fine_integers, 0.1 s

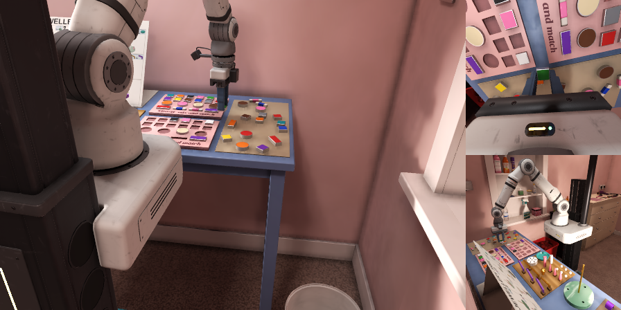R 561 -115 840, -1 0 -100, 100 -7 -1, 25. Base. Camera -483 -346 1229, 87 16 -47, 20 -98 2
56065,-11493,83969,-22947,-21409,77,2514,0,0,0

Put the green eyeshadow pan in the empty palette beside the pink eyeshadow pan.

53353,-7261,83845,-22283,-22101,81,1924,0,0,-2
